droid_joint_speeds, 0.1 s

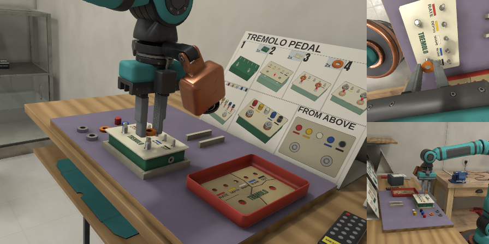R joints -11 -4 106 0 79 92, 599 102 99, 0 0 -100, 99 15 0, 25. Camera 354 -377 312, 52 78 -34, 85 -52 11

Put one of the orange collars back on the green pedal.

[0.00, 0.00, 0.00, 0.00, 0.00, 0.00, 1.00]
